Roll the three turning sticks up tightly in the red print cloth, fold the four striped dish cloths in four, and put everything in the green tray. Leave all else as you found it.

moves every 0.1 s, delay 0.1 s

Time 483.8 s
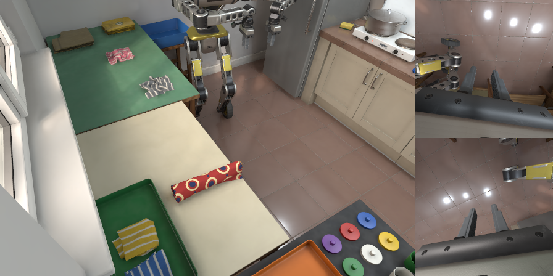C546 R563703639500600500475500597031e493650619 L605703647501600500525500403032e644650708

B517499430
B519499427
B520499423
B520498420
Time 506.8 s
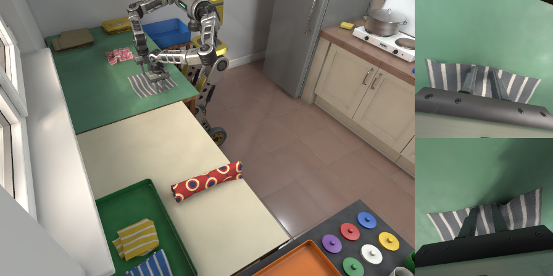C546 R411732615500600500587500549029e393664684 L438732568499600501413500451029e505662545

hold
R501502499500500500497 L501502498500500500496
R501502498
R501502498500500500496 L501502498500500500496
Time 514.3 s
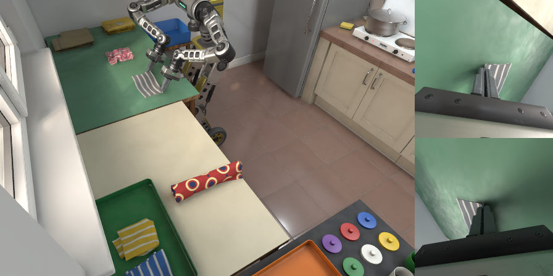C546 R414729615449581471571559540003e395661679 L441729567449581472429442460002e527660546

L500500500
hold
R500500500500500500512 L500499500500500500513
hold
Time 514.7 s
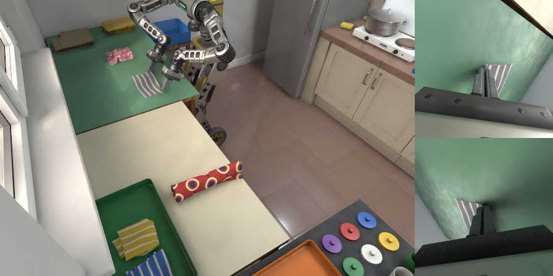C546 R414729615449581471571559540005e395662679 L442729567449581471430441460002e527660546

R501499500
R501499501 L501499500
R501499501
L501499501
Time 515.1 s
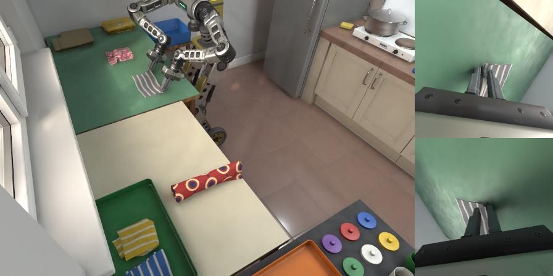C546 R415729615449581471571559540015e395661679 L442729567449581471430441460015e527660546

R501499501 L502500501
R503499502 L503499502
R506498503 L505498503
R509496504 L508496505
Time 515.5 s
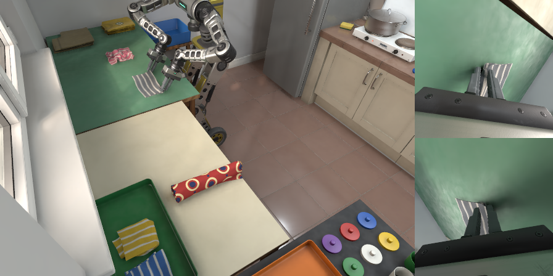C546 R416728616449581471570559540015e395661679 L443728568448581471430441460015e528659546

R510494505 L510494506
R509490505 L509490505
R505484505501500499505 L506485504501500499505
R498479508504500494500 L497479507506500494500
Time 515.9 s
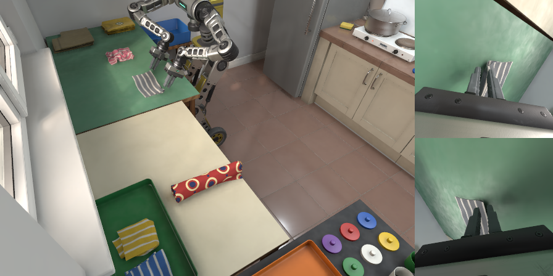C546 R420724618450581471571558540017e394660679 L447724570449581472430442460020e531657547

R489476514507500488507 L488476512510501489504
R482474519508500485500 L479474518512502487500e466500492
R479475524508500486500 L476475524512502488500
R478481528506500490500 L475480528509501491500
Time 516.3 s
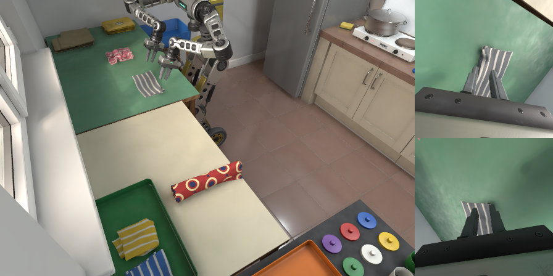C546 R413713626466592481580539545024e387653692 L439713577463592486420461454024e519656544

R478488530504500493500e488486541 L475488531506501494500
R476492533503500495500 L472491534505500496500
R475493535503500495504 L471492537505500497503
R474493537503500495500 L470493541504501497500
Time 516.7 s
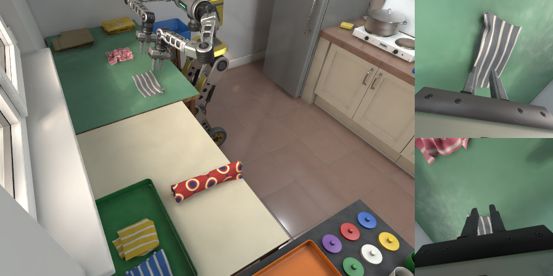C546 R403709640475596485583529547028e383648711 L428709591470595494418471451027e497661545

R473494539503500495500 L469494542504501497500e444505517
R473495540503500496500 L468495543505500496500e445501521
R472496539503500496500 L469496543505500496500e449502525
R473497538503500495500 L469497542504501497500
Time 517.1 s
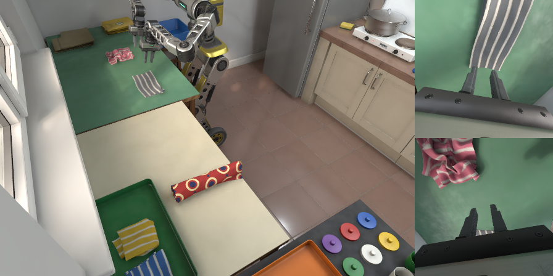C546 R392706657481598489585522549028e385646732 L415706610476597500416479450027e474662554

R473498537503501495503 L469497540504501497503
R474499535503500495500 L470498539504500497500
R474500534503500496500 L471500538504500497500
R472502534503500496500 L470502538503501497500
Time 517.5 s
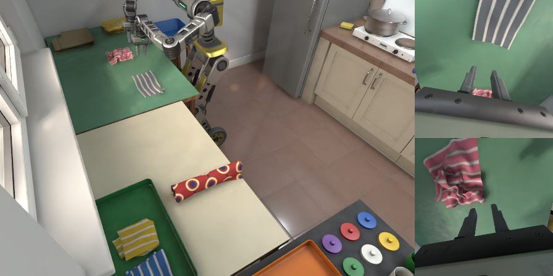C546 R381706672489599493586514549031e391645748 L402706627481598506415486450030e457663568

R470504535503500496500 L468503540503501497500
R469506535503500497500 L467505541503500497500
R470506533502500497500 L467506540503500497500
R472506530502500497500e506498511 L470506536502501497500
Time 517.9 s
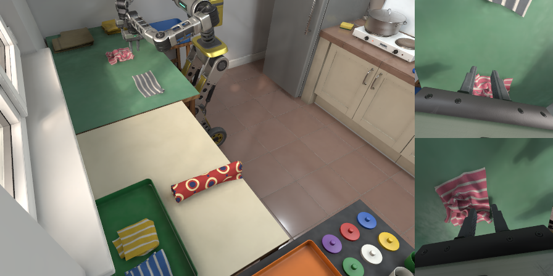C546 R368708687494600496587507549031e396646756 L388708644487599510414493450030e444663586

R476506526502500496500 L474505531502501497500
R482504519503500497500 L480504522503500497500
R489503512502500497500 L487503514503500497500
R495501505 L494502507
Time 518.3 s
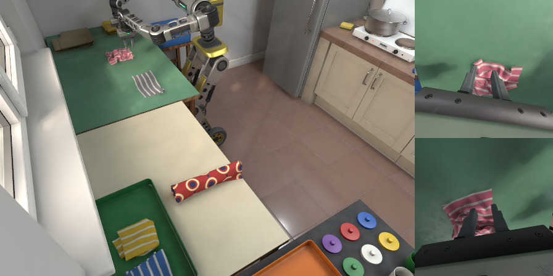C546 R360710695500600499587501550031e397646758 L380709655492599513413500451030e439662601

hold
R500500500501500500500
hold
hold
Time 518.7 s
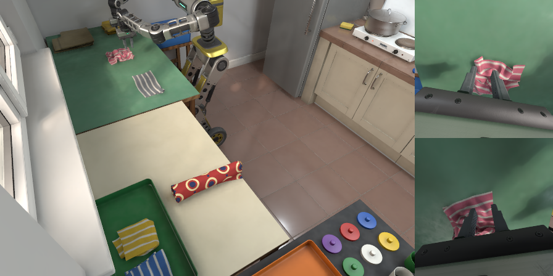C546 R360710696500600500587500550031e396646757 L380710655492599514413500451030e439662602

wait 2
R499505500500501500500 L500504503501500500504
R499511500500501500503 L500509507501500500507
R499518499500501500500 L500515511501500501500
R499523499500501500500 L501519515
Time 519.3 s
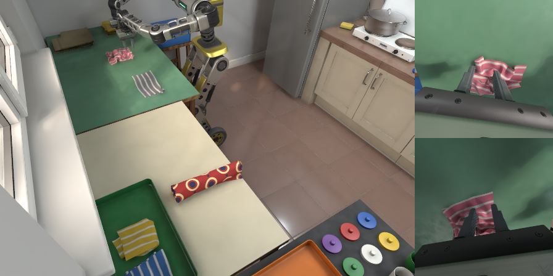C546 R359713696500600500587500549034e396647757 L379712657492599515413500451037e439664603

R499526499500501500500 L501521517
R499525499500501500500 L501521516501500501505e500507511
R500519499500501500500 L501517513
R500513499500501501500 L501511509
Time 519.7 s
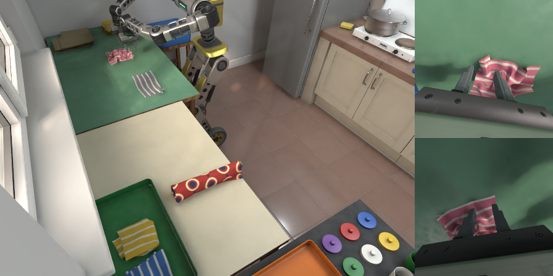C546 R359724695501600500588499547034e395650755 L380721664491598516413500451042e439667608

R500507500 L500505505501500500500
R500502500500501500500 L500502501
hold
hold
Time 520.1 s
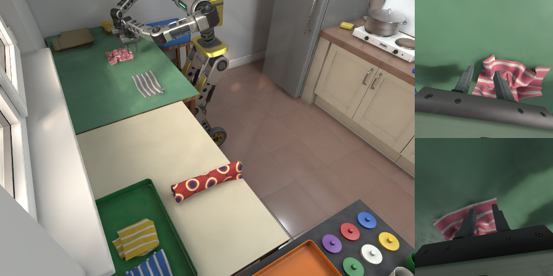C546 R359726695500600500589500546034e395651755 L380723665491598517413500451042e439668609

R500500500
hold
R501501500 L500502500500496500500
R502503500 L499507500500488500500
R502504500 L498510499500483500500
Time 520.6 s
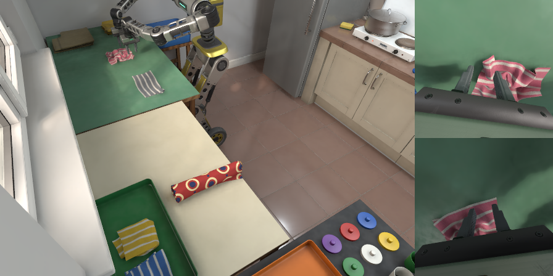C546 R359726695500600500589500546034e395651755 L380724665490598516415500447042e440669609

L497510499500481500500
R500502499 L498509499500485500500
R500504499 L500507500
R500506500 L500506500
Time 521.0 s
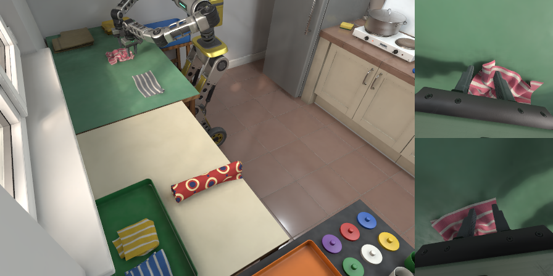C546 R360728695500600500589500546034e395652754 L379728665486598514430500429042e440671609

R500506501 L500507500
R500506500 L500506500
R500505500 L500503500
R500505500 L499501500
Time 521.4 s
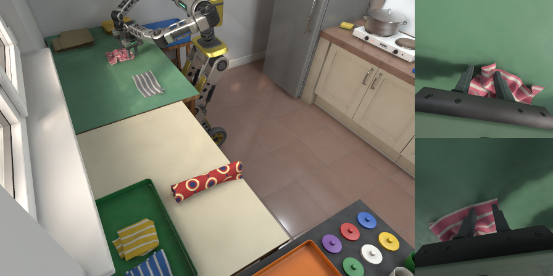C546 R360730695500600500589500546034e395653754 L379730665487598514430500429042e441672610

R500505500 L499501499
R500504500 L498500498500500500495
R500502500 L498500498
R500502500500500500496 L498500498500500500493
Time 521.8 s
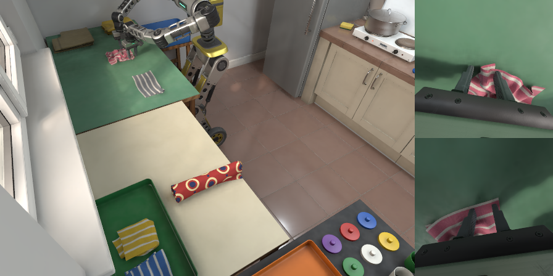C546 R360732695500600500589500546034e394653754 L379731664486598514430500429037e441672610

hold
R501502499500500500496 L498500498500500500494
L498500498
R501502499500500500496 L498500498500500500497
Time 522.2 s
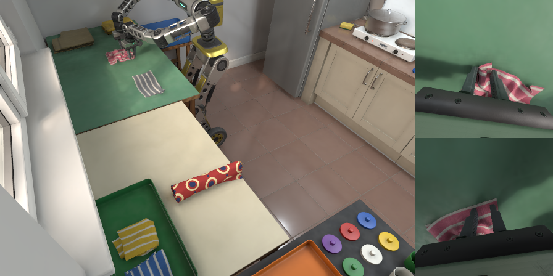C546 R360732695500600500589500546026e394653753 L378731664486598514430500429027e441672610

R501502499 L498500498
R501502499500500499496 L498500498500500500495
R502502499 L498500499
R502502499500500500497 L498500499500500500496
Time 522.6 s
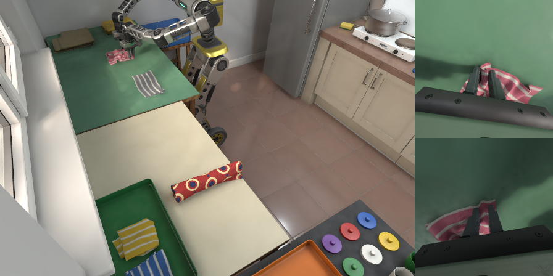C546 R360732694500600500589500546018e394653753 L377730663486598514430500429019e441672610

R501502498 L498500498
R501502499500500500496 L498500498500500500496
R501502499 L498501498
R501502499500500500494 L498501498500500500494
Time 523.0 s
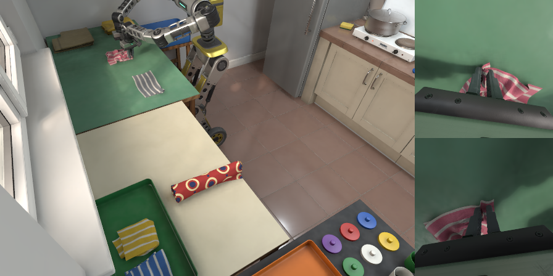C546 R360732694500600500589500546012e394653753 L376730662486598514430500429012e441672610

R501502499500500500494 L499501498500500500494
R501502499 L499501498
R501502499 L499501498
R501502499
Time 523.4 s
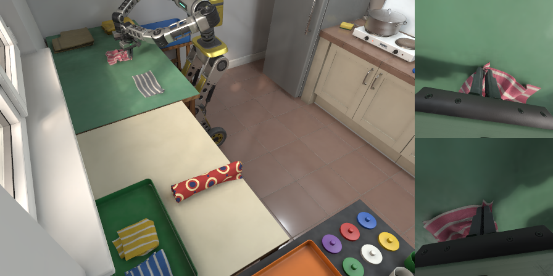C546 R360732693499600500589501546003e394653753 L376730662486598514430500429007e440672610

hold
hold
hold
R501497499 L500497499499501500500
R500492499 L500491498
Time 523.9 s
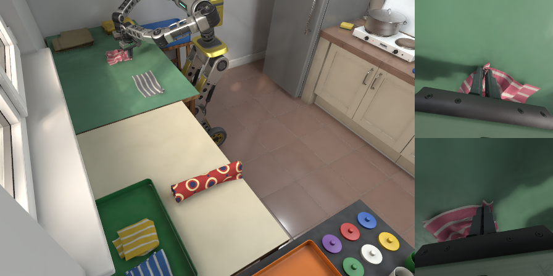C546 R361731693500600500589500546003e394653753 L376730661486598513429500429007e440671610

R499484498e499491500 L500484497499502500500
R498478497 L501479495499503500500
R498475497 L502477494498503500500
R497475497 L501476492498503501500
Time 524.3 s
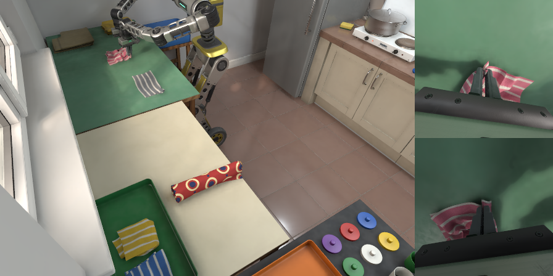C546 R360723692500600500589500546003e394650753 L376722659487598512427498432007e440668607

R495474493499499501500 L500476488497503501500e498485488
R494473489498499503500 L499475483497504502500e498484485
R493472484498499504500 L498474479496504502500
R491471481498500504500 L497473475496504502500
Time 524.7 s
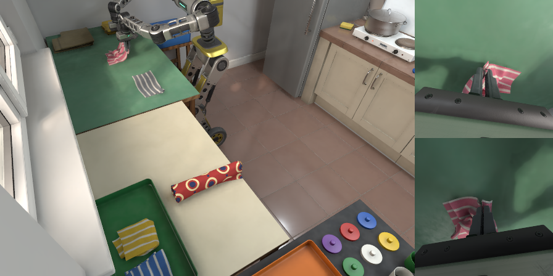C546 R357711688496600498588505547003e393647752 L376711653485598508424493436007e439662601

R489470478498500503500 L495472471496504502500
R488470476498499503500 L494473470496504502500
R488472476498499504500 L493474471496504502500
R488474477498500504500 L492476473496504502500
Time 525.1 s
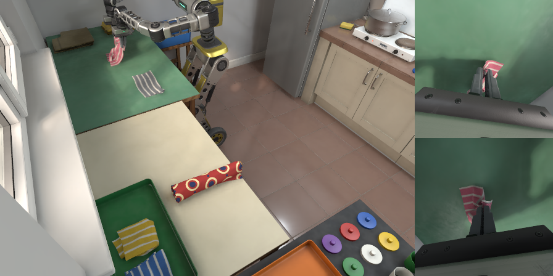C546 R353699678491599495587510548003e390643745 L373699640482598503420487441007e440655594

R487474477498500504500 L491476472495503502500
R485474476497499504500e494488481 L489476472495502502500
R484474474497499505500e494486478 L487476470495502502500
R483474473498500505500 L485476470495502502500
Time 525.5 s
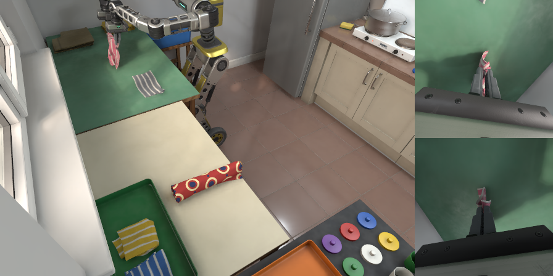C546 R346688667485598491586517548003e387638737 L369689628479598497418481445007e440649591

R482475472498500505500 L484476470494502502500
R482476473498500505500 L484478472494502502500
R485479477497499504500 L486480475495502502500
R487482480497499504500 L488483478495501502500
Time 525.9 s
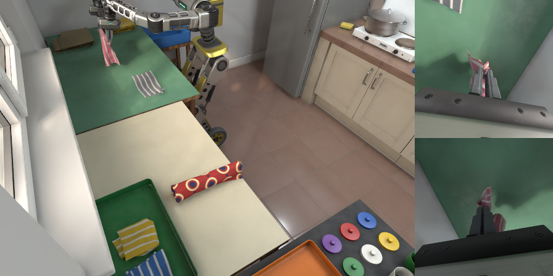C546 R339678656479597488585524547003e385634726 L362680616476597491418474450007e440642592

R490488485497500505500 L491488484495501502500
R494492490498500505500 L494493491495502502500
R497496495 L497496496
R499499498499500501500
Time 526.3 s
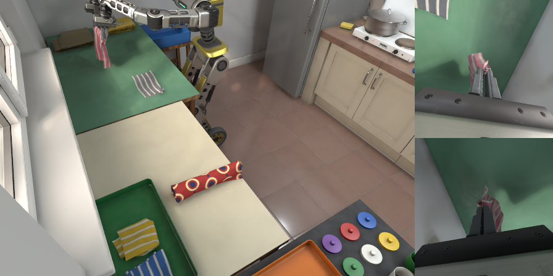C546 R336674652473595485583530547003e385633722 L359676612473595485417469453007e439639593

hold
L500501500
hold
hold
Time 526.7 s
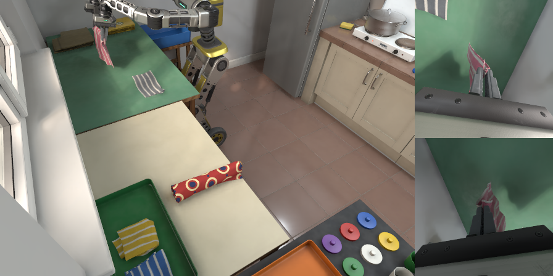C546 R336674651473595485583531547003e385633722 L359676612473595485417469453007e439639593

hold
L500501500
hold
hold
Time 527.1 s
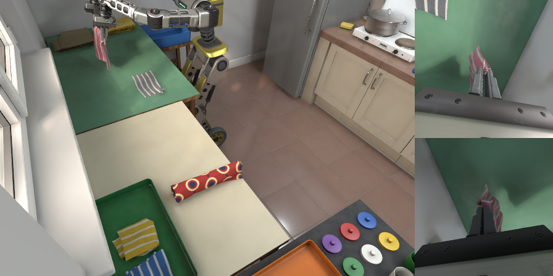C546 R336674651473595485583531547003e385633723 L359676611473595485417469453007e439639593

hold
hold
hold
hold
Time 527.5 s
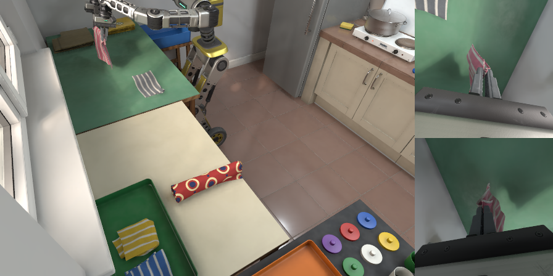C546 R336674652473595485583531547003e385633723 L359676611473595485417469453007e439639593

hold
hold
hold
hold
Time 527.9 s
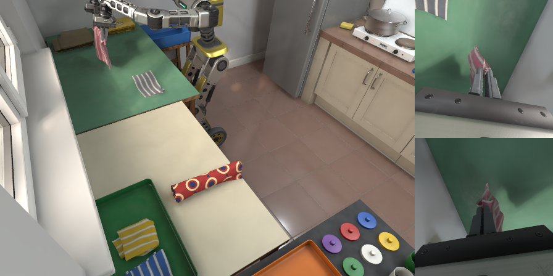C546 R336674652473595485583531547003e385633723 L359676611473595485417469453007e439639593

hold
hold
hold
hold
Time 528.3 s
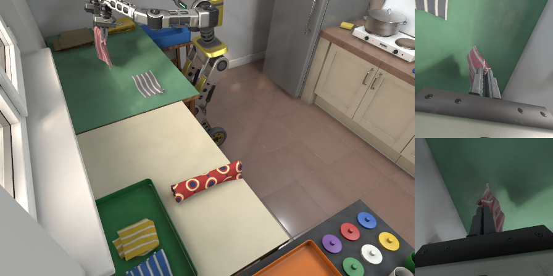C546 R336674652473595485583531547003e385633723 L359676611473595485417469453007e439639593

hold
hold
hold
hold
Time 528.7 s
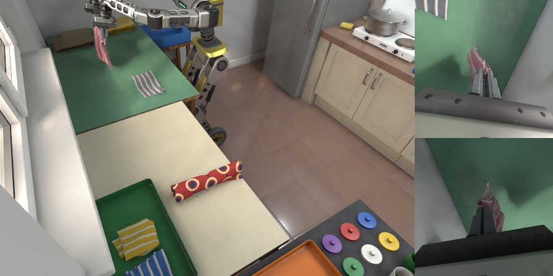C546 R336674652473595485583531547003e385633723 L359676611473595485417469453007e439639593

hold
hold
hold
hold
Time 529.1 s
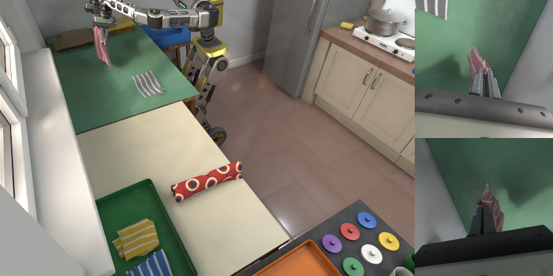C546 R336674652473595485583531547003e385633723 L359676611473595485417469453007e439639593

hold
R500501501 L500503499
R499503502 L501506498
R498506503 L502510497
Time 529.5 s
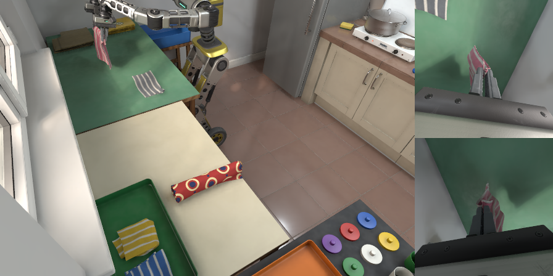C546 R336674652473595485583531547003e385634723 L359677611473595485417469453007e440640593

R498508504 L502512497e502502493
R499510504 L502514497e501504494
R501511503 L504514498
R505512505501500499500 L508515502500500499500
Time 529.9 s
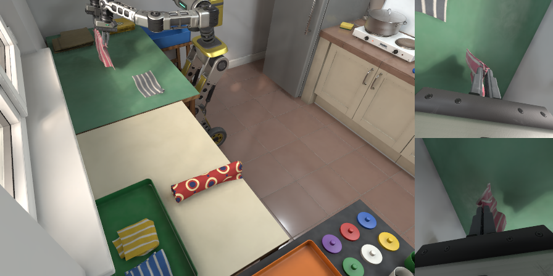C546 R336678653473595485583531547003e385635725 L360683610473595485417469453007e441643590

R511511508502500498500 L512512505501500498500
R517510511502500497500 L517510510502500496500
R521508513502500496500 L521508512502500496500
R525506515502500496500e504499519 L524506513502500496500
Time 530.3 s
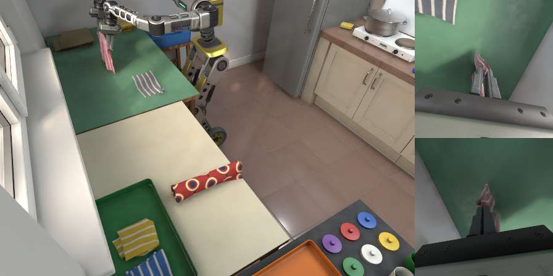C546 R342683657477597487584526548003e385637730 L367687614477596487416474452007e442646586

R527505516502500496500 L526506514502500496500
R527506516502500496500 L526506514502500496500
R526507516503500496500 L525507514502500496500
R525510515503500496500 L523509513503500495500
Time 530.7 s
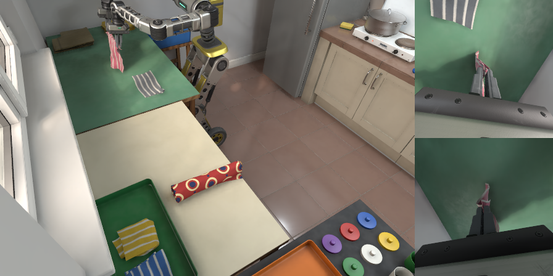C546 R354686664482598490585520548003e387638737 L378690620482598490415479452007e444649582

R524513514502500497500 L522512513503500494500
R523517514501500497500 L521516512503500494500
R523520514502500497500 L521519512503500494500e503511497
R522522513502500496500 L520521511503500495500e503511497
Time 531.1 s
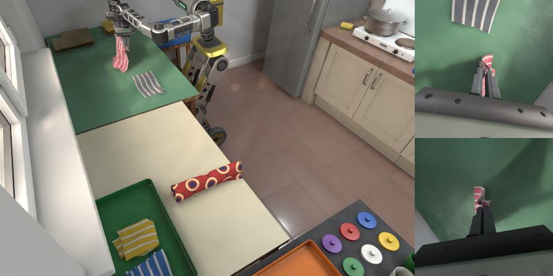C546 R364692670487599492586515549003e389640744 L387696625490599495414489451007e446654580

R522524513502500497500 L520522511503500495500
R521524513502500497500 L519521511503500494500
R521523512502500497500 L519521511503500494500
R521523512501500497500e505506509 L519521511503500495500
